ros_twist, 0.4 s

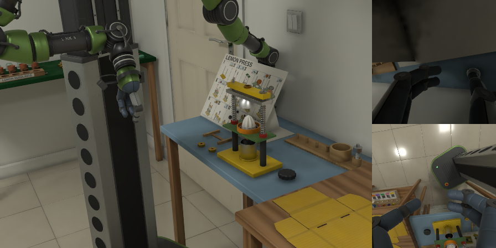R 180 -160 281, 0 0 -100, -91 43 0, 42, tips 0 -30 130, 12 29 131, -12 29 131. L 174 633 54, 34 -29 -89, -63 64 -45, 54, tips 0 75 146, 12 4 137, -12 4 138. Base. Camera 1088 -971 732, -61 70 -37, 77 64 -7

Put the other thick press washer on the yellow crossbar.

right_twist: {linear: {x: -0.001, y: 0.000, z: 0.000}, angular: {x: 0.00, y: 0.00, z: 0.00}}
right_gripper: {position: 0.042}
right_thumb: {thumb_x: 0.000, thumb_y: 0.000, thumb_z: 0.000}
right_index: {index_x: 0.000, index_y: 0.000, index_z: 0.000}
right_middle: {middle_x: 0.000, middle_y: 0.000, middle_z: 0.000}
left_twist: {linear: {x: 0.042, y: -0.022, z: 0.002}, angular: {x: -0.03, y: -0.05, z: -0.07}}
left_gripper: {position: 0.054}
left_thumb: {thumb_x: 0.000, thumb_y: 0.000, thumb_z: 0.000}
left_index: {index_x: 0.000, index_y: 0.000, index_z: 0.000}
left_middle: {middle_x: 0.000, middle_y: 0.000, middle_z: 0.000}
cmd_vel: {linear: {x: 0.000, y: 0.000}, angular: {z: 0.000}}
